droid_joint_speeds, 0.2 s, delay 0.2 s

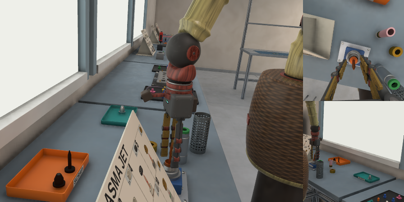R joints -44 26 40 86 0 28 -162, 429 387 104, -1 -1 -100, 44 -90 0, 47. Torso joints 347. Camera 349 1022 460, 21 -92 -31, -97 -25 8

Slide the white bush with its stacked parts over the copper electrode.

[0.03, -0.25, -0.11, 0.11, 0.00, 0.24, 0.12, 0.64, 0.000]
